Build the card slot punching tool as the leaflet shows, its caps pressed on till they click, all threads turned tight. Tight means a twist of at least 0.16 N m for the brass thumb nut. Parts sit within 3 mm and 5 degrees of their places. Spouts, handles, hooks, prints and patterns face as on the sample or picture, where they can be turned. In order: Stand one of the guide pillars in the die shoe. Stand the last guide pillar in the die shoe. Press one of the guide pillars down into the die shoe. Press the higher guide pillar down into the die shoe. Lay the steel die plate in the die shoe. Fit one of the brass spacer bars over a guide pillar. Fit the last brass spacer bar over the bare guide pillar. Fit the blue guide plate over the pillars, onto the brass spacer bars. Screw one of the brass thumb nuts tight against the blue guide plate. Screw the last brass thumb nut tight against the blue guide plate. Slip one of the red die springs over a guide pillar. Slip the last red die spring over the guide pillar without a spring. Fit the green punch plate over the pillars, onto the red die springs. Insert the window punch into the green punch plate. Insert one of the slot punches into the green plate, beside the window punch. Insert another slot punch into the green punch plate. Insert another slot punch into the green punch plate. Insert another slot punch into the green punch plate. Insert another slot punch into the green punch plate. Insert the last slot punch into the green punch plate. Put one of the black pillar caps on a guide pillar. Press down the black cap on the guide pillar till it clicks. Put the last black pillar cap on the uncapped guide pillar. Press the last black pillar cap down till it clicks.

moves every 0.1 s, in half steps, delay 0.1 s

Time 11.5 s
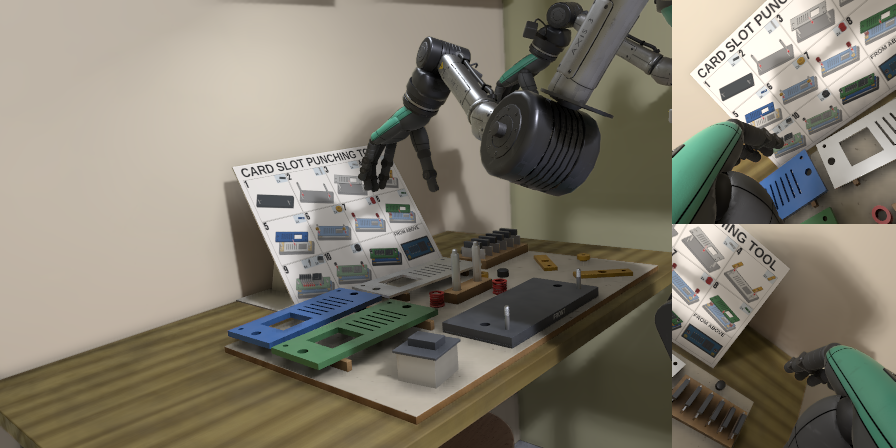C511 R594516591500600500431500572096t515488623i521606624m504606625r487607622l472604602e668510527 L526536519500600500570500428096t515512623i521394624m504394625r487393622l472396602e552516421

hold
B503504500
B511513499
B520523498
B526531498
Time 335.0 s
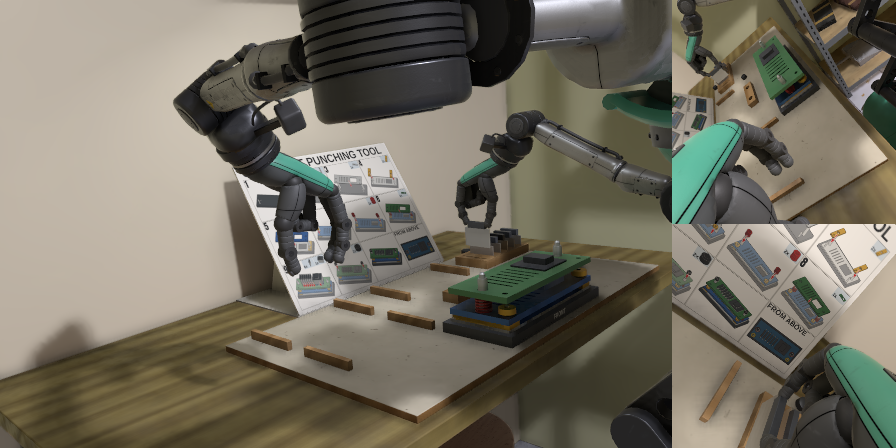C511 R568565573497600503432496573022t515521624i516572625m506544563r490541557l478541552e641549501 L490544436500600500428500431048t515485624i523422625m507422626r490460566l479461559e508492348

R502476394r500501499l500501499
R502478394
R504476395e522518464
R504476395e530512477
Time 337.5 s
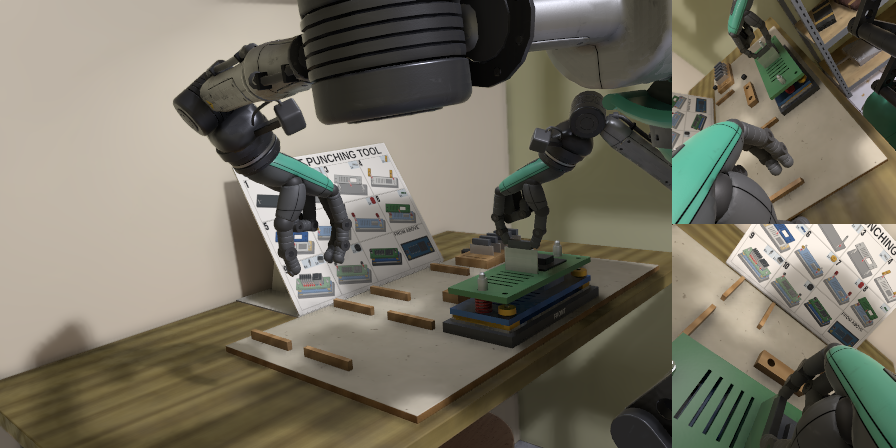C511 R570560504499600503433497574022t515521624i516572625m506545563r490542556l478542551e657560475 L490544436500600500428500431048t515485624i523422625m507422626r490460566l479461559e508492348

R500512500
R500512500
R500510500
R501510498
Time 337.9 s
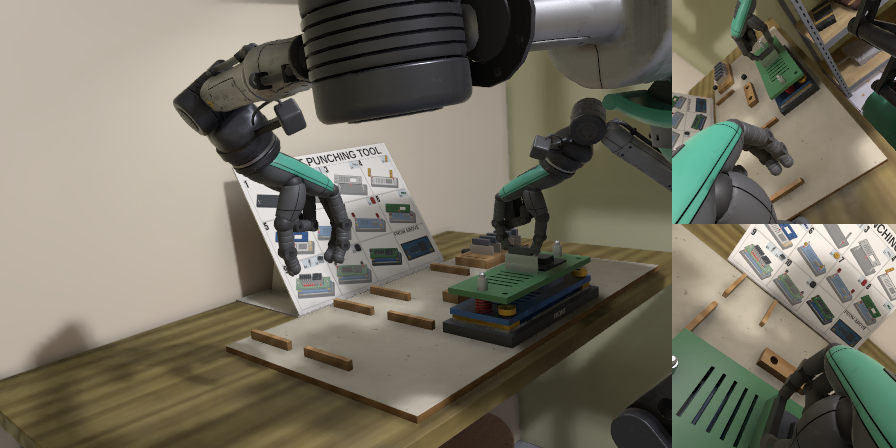C511 R570563503499600503433497574022t515521624i516572625m506545563r490542556l478542551e659560474 L489544436500600500428500431048t515485624i523422625m507422626r490460566l479461559e508492348

R501510498
R501510498
R500510500
R500510500
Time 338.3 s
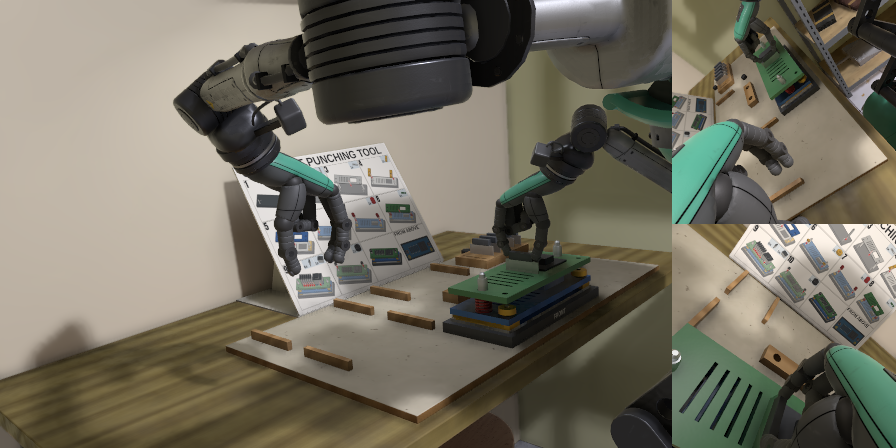C511 R570565503499600503433497574022t515521624i516572625m506545563r490542556l478542551e660560473 L490544436500600500428500431048t515485624i523422625m507422626r490460566l479461559e508492348

R500510500
R502510501
R500510500
R500510500
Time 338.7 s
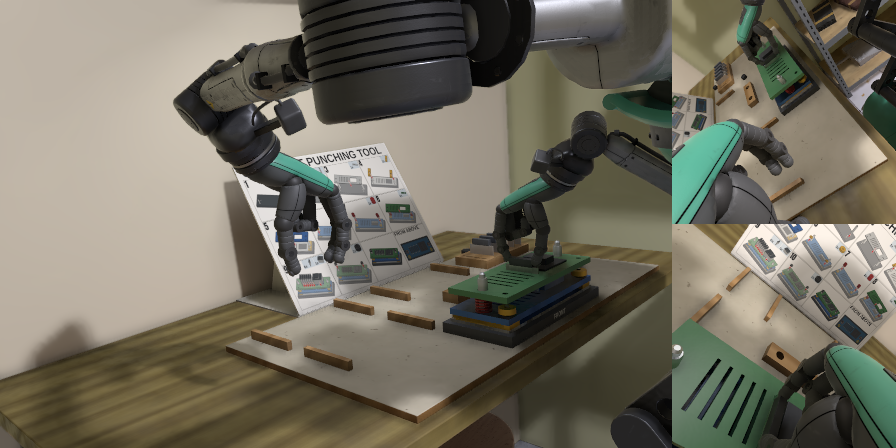C511 R570568503499600503433497574022t515521624i516572625m506545563r490542556l478542551e662560473 L490544436500600500428500431048t515485624i523422625m507422626r490460566l479461559e508492348

R501510498
R501512498
R500508500
R500504500t502515497i501486497r500501500
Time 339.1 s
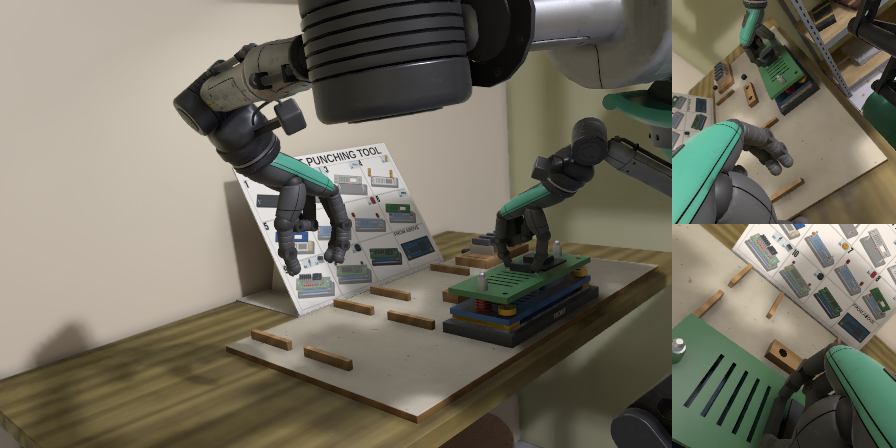C511 R570570503499600504433497574022t515521624i516572625m506545563r490542556l478542551e663559472 L490544436500600500428500431048t515485624i523422625m507422626r490460566l479461559e508492348

R500498500
hold
hold
hold
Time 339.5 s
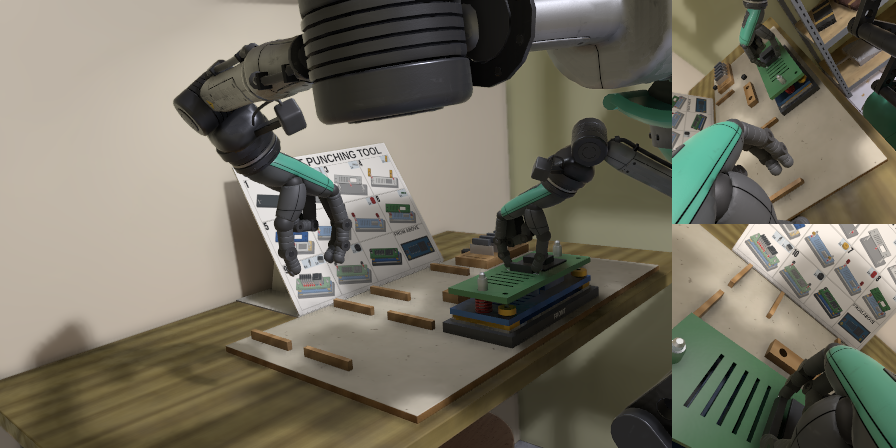C511 R570570503499600503433497574022t515521624i515572625m506545563r490543556l478542551e663559472 L490544436500600500428500431048t515485624i523422625m507422626r490460566l479461559e508492348

hold
hold
R500500500t501507499i501493499
Rt500501500i500500501
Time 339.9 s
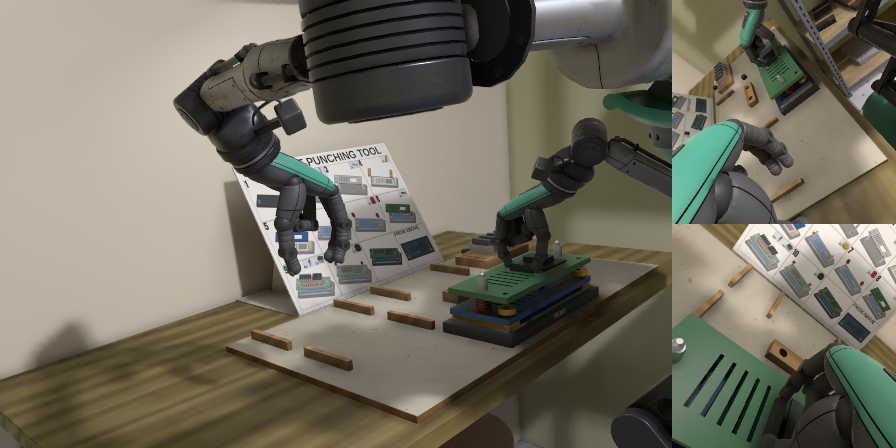C511 R570570503499600503433497574023t515521624i515572625m506545563r490543556l478542551e663559472 L490544436500600500428500431048t515485624i523422625m507422626r490460566l479461559e508492348

Rt500499500i500501500
Rt500498500i500501500
Rt500498500i500502499
Rt500497500i500502500
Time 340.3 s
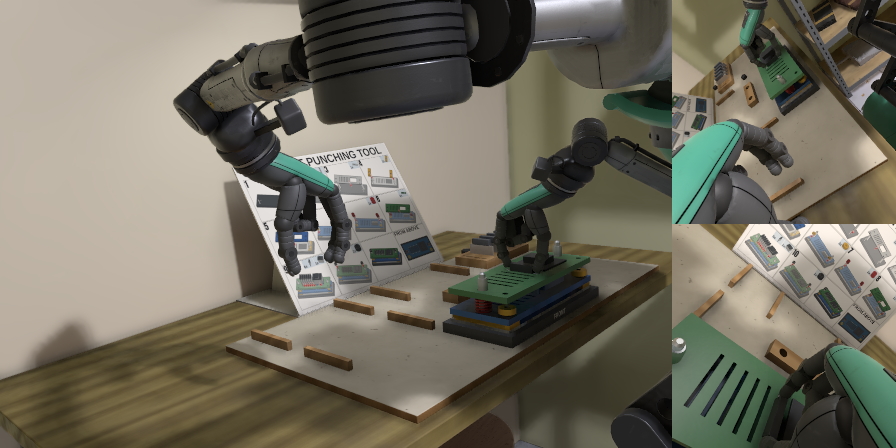C511 R570570503499600503433497574026t515519624i515574626m506545563r490543556l478542551e663559472 L490544436500600500428500431048t515485624i523422625m507422626r490460566l479461559e508492348

Ri500503500
Ri500502500m500499504r500498504l500499503
R500490500t500497500i500503500m500498507r500499503
R500472500t500498500m500499508r500498507l501498506
R502462521m500500506l500499503
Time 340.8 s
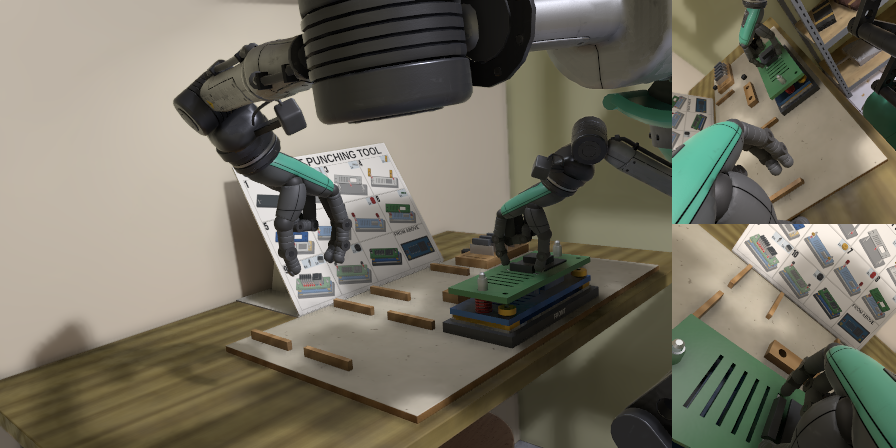C511 R570569503499600503433497574030t515515624i515578625m506543568r490542559l478541553e663559472 L490544436500600500428500431048t515485624i523422625m507422626r490460566l479461559e508492348

R502466557m500501504r500500504l500500503
R504482588r500500502l500500502
R502498607m500500502r500500502
R504508614502498501500
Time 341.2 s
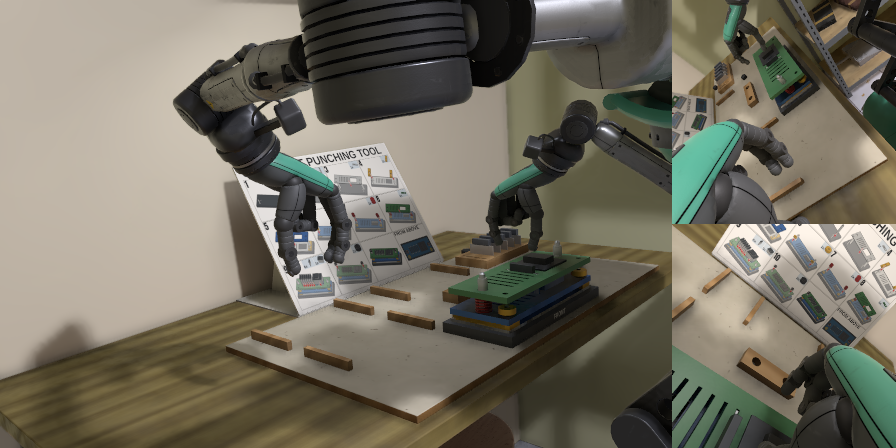C511 R570563517499600503433497574032t515514624i515579625m506544573r490541564l478540558e659559478 L489544436500600500428500431048t515485624i523422625m507422626r490460566l479461559e508492348

R504510614l501500501
R504510614r500499501
R502510614499500502500
R503512615l500499501
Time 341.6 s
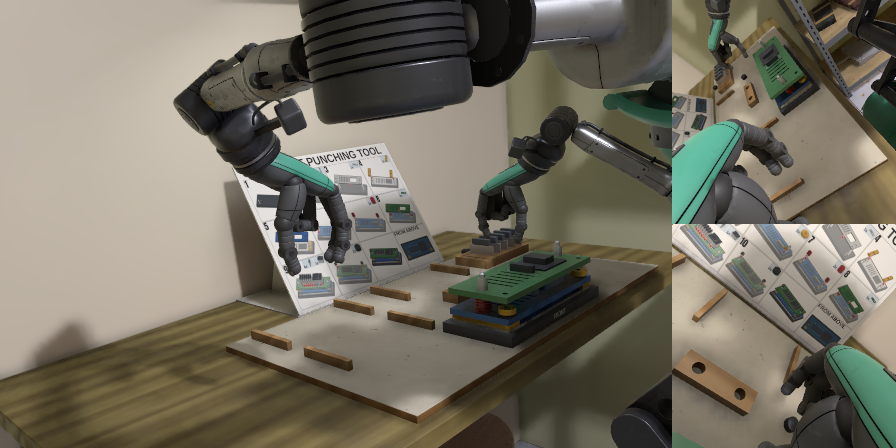C511 R571566544498600503432497573032t515514624i515579625m506543574r490540566l479540559e656555490 L490544436500600500428500431048t515485624i523422625m507422626r490460566l479461559e508492348

R504512614
R504512614
R504510614
R503510612502500501500
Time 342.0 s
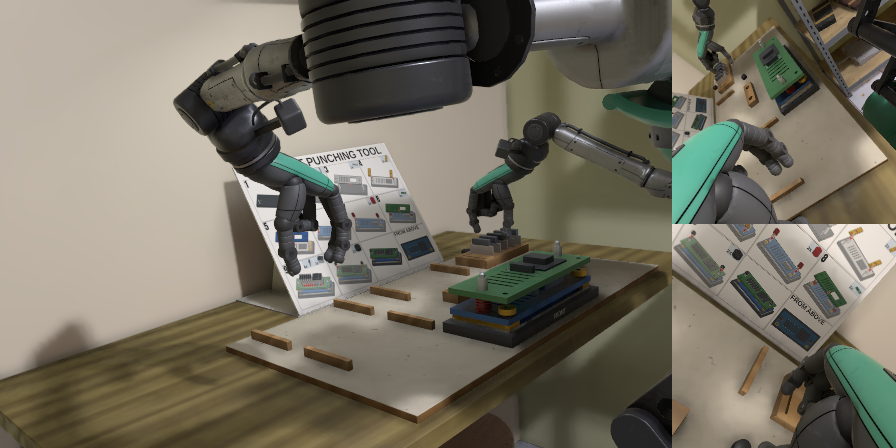C511 R572568568498600502432497573032t515514624i515579625m506543574r490540566l479539560e651550500 L490544436500600500428500431048t515485624i523422625m507422626r490460566l479461559e508492348

R504510608
R504510591
R503506565
R501504536502500501500
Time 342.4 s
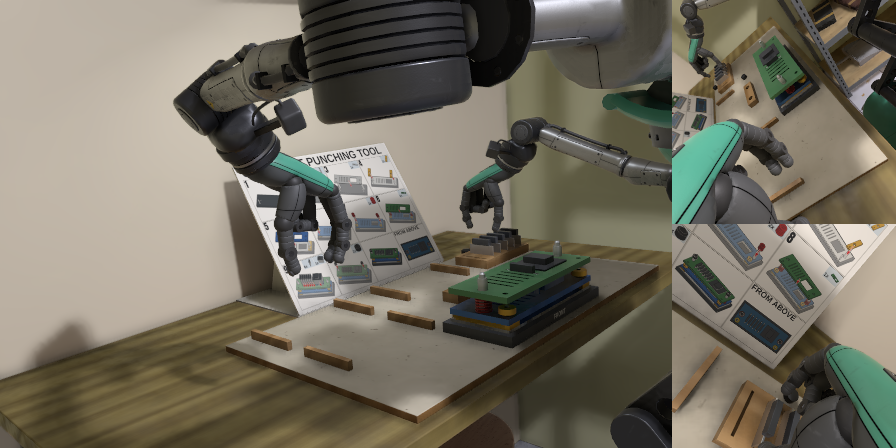C511 R572569586497600502432497573032t515514624i515579625m506543574r490540566l479539560e647544508 L489544436500600500428500431048t515485624i523422625m507422626r490460566l479461559e508492348

R500502513
hold
hold
R500516500
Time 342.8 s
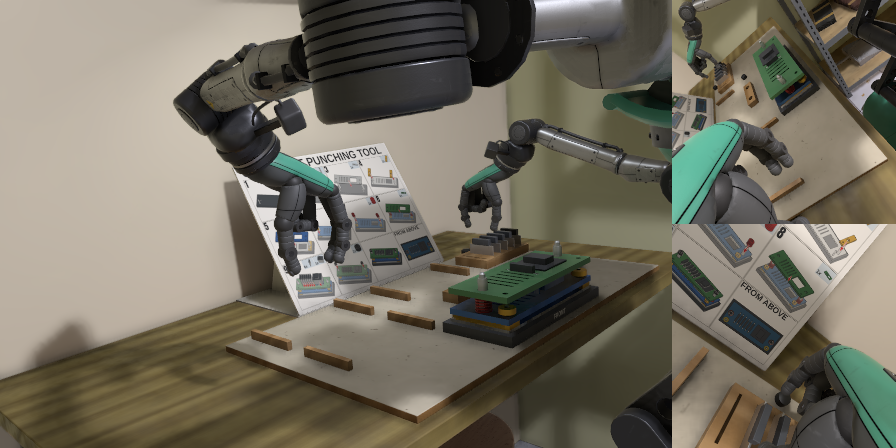C511 R572570589497600502432496573032t515514624i515579625m506543574r490540566l479539560e645542510 L490544436500600500428500431048t515485624i523422625m507422626r490460566l479461559e508492348

R500532500
R500538500
R500532500
R500518500502500501500
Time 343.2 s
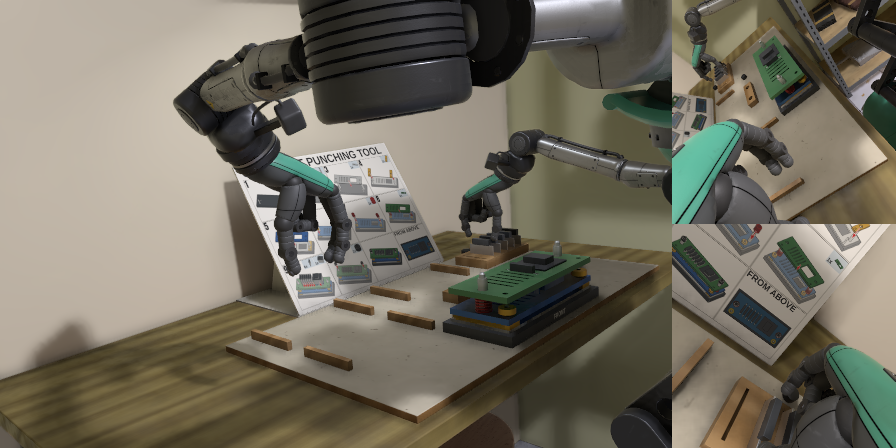C511 R572576589497600502432496573032t515514624i515579625m506543574r490540566l479539560e646543509 L490544436500600500428500431048t515485624i523422625m507422626r490460566l479461559e508492348

hold
hold
Rt500503500i500497500
Rt500505500i500495500
Rt500505500i500495500
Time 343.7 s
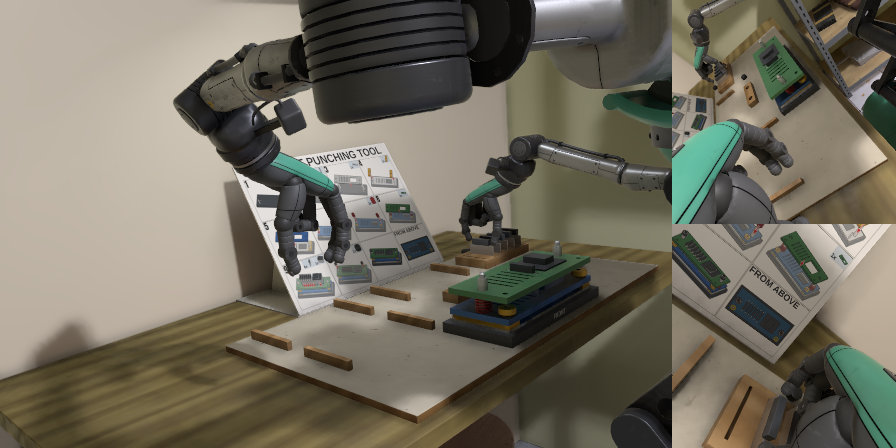C511 R572577589496600503432496573031t515515624i515578625m506543574r490540566l479539560e646544508 L490544436500600500428500431048t515485624i523422625m507422626r490460566l479461559e508492348

Rt500505500i500494500
Rt500504500i500495500
Rt500500499i500498500
Rt500505499i501494499m500500499r500501499l500500499
Rt501511498i502488498m500500497r500500497l501500497
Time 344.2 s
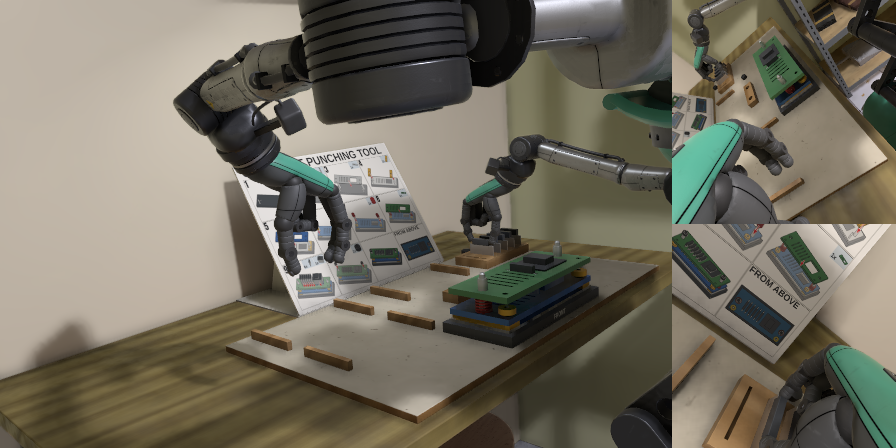C511 R572577589496600503432496573024t515519625i515573626m506543574r490540566l479539560e646544508 L490544436500600500428500431048t515485624i523422625m507422626r490460566l479461559e508492348

Rt501515498i502486497
Rt501515497m500500497r500500497l501501497
Rt501516497i501486497m500500497r500500497l501501497
Rm500500497r500500497
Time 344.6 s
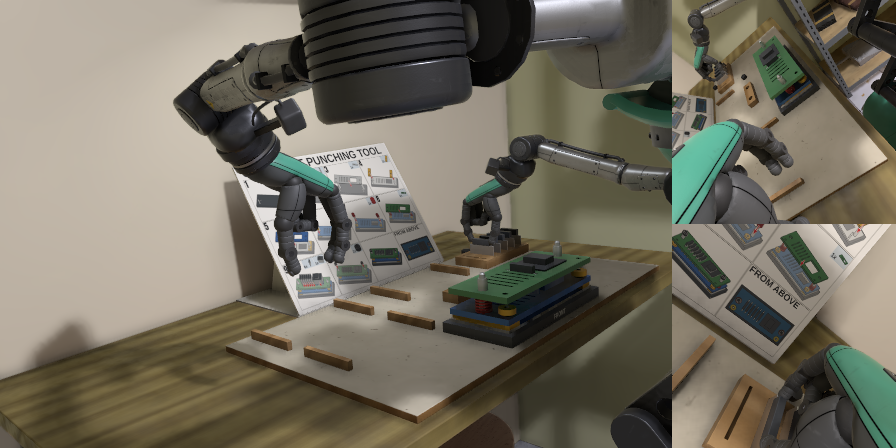C511 R572578589496600503432496573022t515521624i516572626m506543571r491540563l479539556e646544508 L490544436500600500428500431048t515485624i523422625m507422626r490460566l479461559e508492348

Rt501515497m500500497r500500497l500500498
R500496500i502485497m500500497r500500497l500500498
R500480500
R501460496m500500497r499501498l500501498
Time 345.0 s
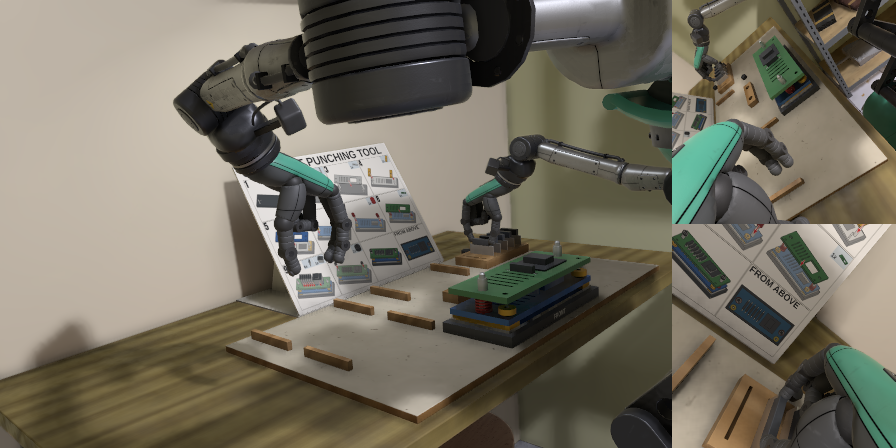C511 R572577589497600503432496573022t515521624i515572626m506543567r491540559l479540553e646544508 L490544436500600500428500431048t515485624i523422625m507422626r490460566l479461559e508492348

R499444472
R497440445
R496452416m500501498r500501499l500501499
R494466395
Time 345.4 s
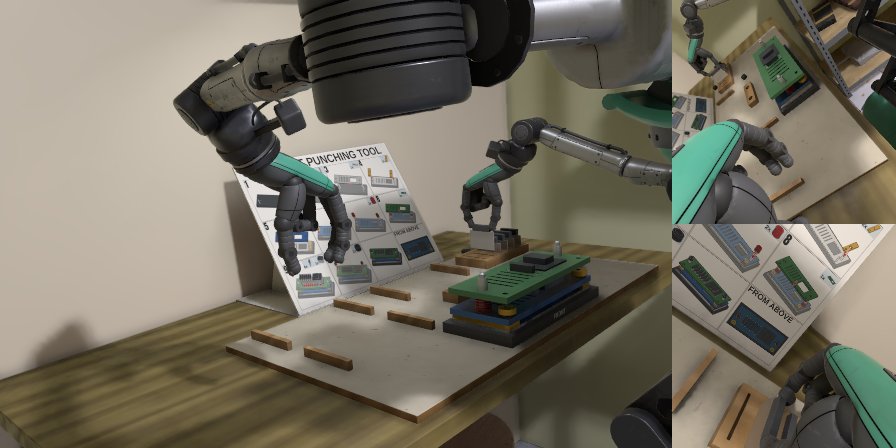C511 R572566581496600503432495573022t515521624i515572626m506543564r490541557l479541552e649546506 L489544436500600500428500431048t515485624i523422625m507422626r490460566l479461559e508492348

R493476387
R493478387m500501500r500501499
R493478387498498499500
R494478385
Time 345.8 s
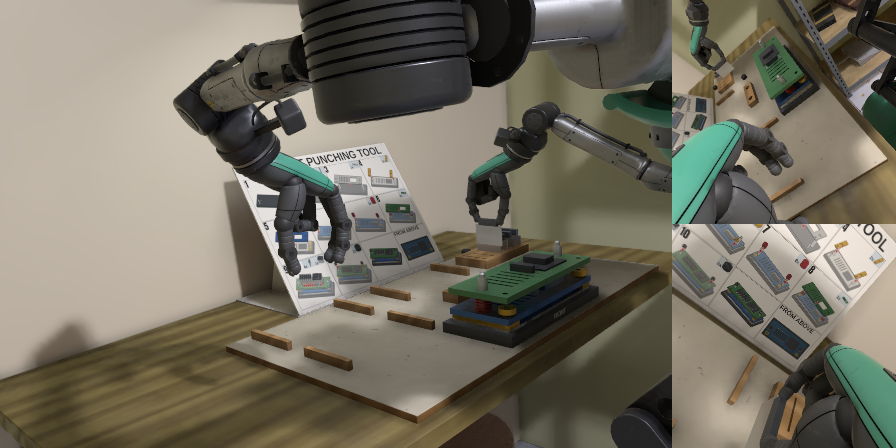C511 R571561561496600504432495573023t515520624i515572626m506545563r490542557l478542551e652551499 L490544436500600500428500431048t515485624i523422625m507422626r490460566l479461559e508492348

R494478385
R494478385
R493478387
R493478387
